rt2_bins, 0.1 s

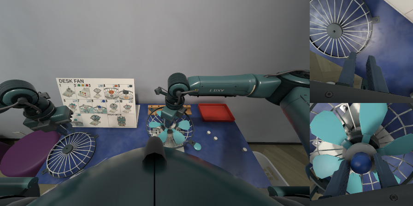R 364 -71 975, -1 0 -100, 83 -56 -1, 42. L 309 360 991, -1 1 -100, 33 -95 -1, 19. Base. Head 0 48. Camera 108 0 1387, 67 0 -74, 0 -100 0

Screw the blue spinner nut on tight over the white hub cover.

0 128 128 128 128 128 129 250 128 128 128 128 128 128 212 128 128 128 128 128
